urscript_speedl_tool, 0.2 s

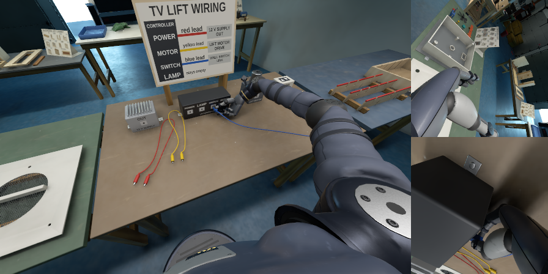R 59 455 580, -97 10 -20, 10 99 5, 6, tips 15 36 124, 23 57 125, 7 57 125, -10 43 56, -22 42 51. L -585 84 121, -46 11 88, 79 -40 46, 96, tips 15 12 123, 21 -106 124, 4 -106 125, -13 -107 122, -28 -104 102. Base. Head -22 49. Camera 501, 0 76 65, 100 0 0

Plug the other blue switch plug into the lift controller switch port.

speedl(in_tool([0.016, 0.003, 0.001, 0.00, 0.00, 0.00]), a=5) # right
rq_move(255) # right
set_thumb([0.000, 0.000, 0.000]) # right
set_index([0.000, 0.000, 0.000]) # right
set_middle([0.000, 0.000, 0.000]) # right
set_ring([0.000, 0.000, 0.000]) # right
set_little([0.000, 0.000, 0.000]) # right
speedl(in_tool([0.000, 0.000, 0.000, 0.00, 0.00, 0.00]), a=5) # left
rq_move(0) # left
set_thumb([0.000, 0.000, 0.000]) # left
set_index([0.000, 0.000, 0.000]) # left
set_middle([0.000, 0.000, 0.000]) # left
set_ring([0.000, 0.000, 0.000]) # left
set_little([0.000, 0.000, 0.000]) # left
set_base([0.000, 0.000, 0.00])
set_head([0.00, 0.00])
